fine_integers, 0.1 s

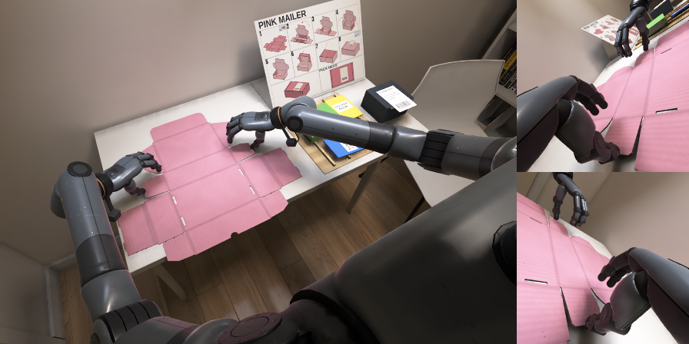R 660 -20 820, 25 32 -91, 54 74 41, 58, tips 16 8 123, 27 82 125, 6 83 125, -16 84 121. L 660 280 821, 23 -33 -91, -50 77 -40, 59, tips 15 -8 123, 27 -83 124, 6 -83 125, -16 -83 121. Base. Camera 97 226 1501, 52 -28 -81, -48 -88 0
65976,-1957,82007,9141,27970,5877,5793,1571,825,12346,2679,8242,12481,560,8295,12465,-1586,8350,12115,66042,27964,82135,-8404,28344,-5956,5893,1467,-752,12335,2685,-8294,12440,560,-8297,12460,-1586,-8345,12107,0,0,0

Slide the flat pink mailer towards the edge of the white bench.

65399,-1063,82464,9253,27876,6262,4239,2668,3142,12058,2672,8263,12481,560,8377,12467,-1620,8328,12114,65675,27107,82454,-8498,28231,-6352,4192,2581,-3331,12034,2678,-8335,12485,560,-8290,12464,-1620,-8321,12107,-4403,0,6
